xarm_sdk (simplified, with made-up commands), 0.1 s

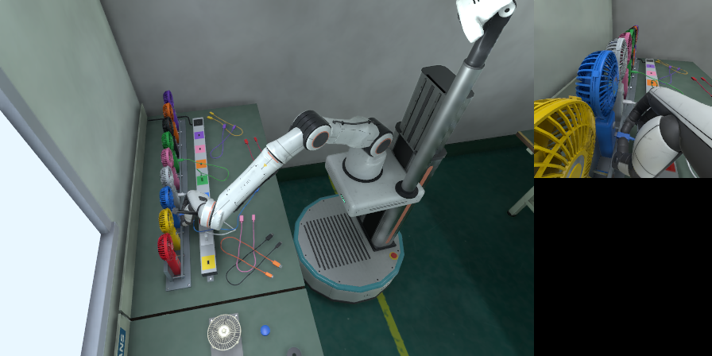R 836 29 60, 53 -10 -84, -17 -98 1, 0, tips 24 53 153, 26 80 156, 9 64 89, -15 61 79, -31 60 72. Base. Camera 669 787 1137, -15 -62 -77, -97 24 -1
arm.set_servo_cartesian([836.4, 28.5, 60.1, 179.2, -32.9, -9.6])
arm.set_gripper_position(0)
arm.move_thumb(24.5, 53.5, 153.3)
arm.move_index(25.8, 80.5, 156.3)
arm.move_middle(8.7, 64.3, 88.5)
arm.move_ring(-14.6, 61.3, 79.2)
arm.move_little(-31.3, 59.7, 72.1)
base.move(0.0, 0.0, 0.0)

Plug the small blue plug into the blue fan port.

arm.set_servo_cartesian([837.4, 28.5, 60.5, 179.1, -32.9, -9.6])
arm.move_thumb(27.9, 69.7, 146.2)
arm.move_index(28.9, 64.3, 147.3)
arm.move_middle(8.8, 64.4, 88.5)
arm.move_ring(-15.0, 61.8, 78.8)
arm.move_little(-30.3, 58.9, 73.0)
base.move(0.0, 0.2, 0.0)
